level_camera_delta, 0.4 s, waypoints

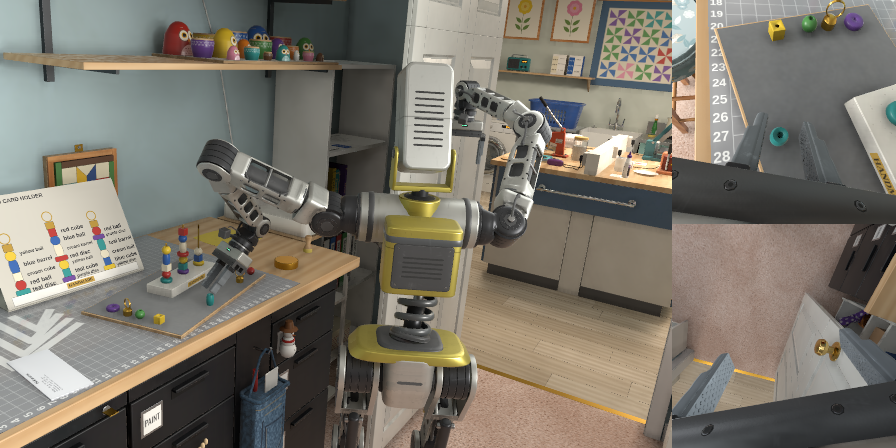R 408 325 1891, 0 100 0, -100 0 1, 110. L -293 655 1531, -52 74 -42, -64 -1 77, 34. Base. Camera 719, 2 29 96, 100 -7 0

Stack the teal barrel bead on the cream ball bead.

R500500500 L500532500500500500500 B500500500
